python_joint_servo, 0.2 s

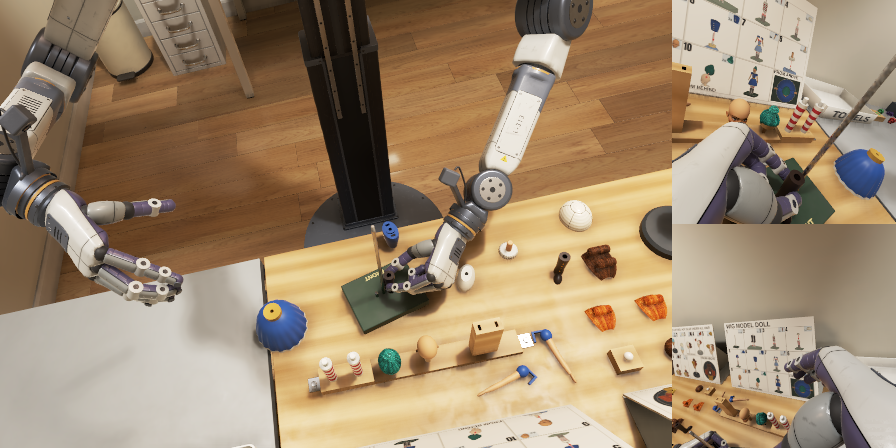R joints -2 46 11 108 94 -64 17, 482 -283 361, -6 81 -58, 100 8 0, 96, tips 15 -12 123, 21 106 124, 4 106 125, -13 107 122, -28 104 102. L joints 11 24 -53 73 -43 15 135, 443 -10 59, -9 -88 -47, -99 11 -2, 6, tips 15 -32 124, 15 -60 126, 6 -45 64, -10 -43 57, -22 -42 52. Torso joints 866. Base. Camera 855 -56 861, -57 -3 -82, 16 97 -15
right.servo_j([-0.028, 0.809, 0.192, 1.877, 1.648, -1.116, 0.299])
right.gripper.move(0.096)
right.move_thumb(0.015, -0.012, 0.123)
right.move_index(0.021, 0.106, 0.124)
right.move_middle(0.004, 0.106, 0.125)
right.move_ring(-0.013, 0.107, 0.122)
right.move_little(-0.028, 0.104, 0.102)
left.servo_j([0.188, 0.424, -0.917, 1.274, -0.755, 0.267, 2.353])
left.gripper.move(0.006)
left.move_thumb(0.015, -0.032, 0.124)
left.move_index(0.015, -0.060, 0.126)
left.move_middle(0.006, -0.045, 0.064)
left.move_ring(-0.010, -0.043, 0.057)
left.move_little(-0.022, -0.042, 0.052)
torso.move(0.866)
base.move(0.000, 0.000, 0.000)

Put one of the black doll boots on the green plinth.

left.servo_j([0.187, 0.423, -0.917, 1.273, -0.755, 0.267, 2.352])
left.gripper.move(0.000)
left.move_thumb(0.015, -0.034, 0.124)
left.move_index(0.015, -0.058, 0.126)
left.move_ring(-0.011, -0.043, 0.057)
left.move_little(-0.021, -0.041, 0.051)
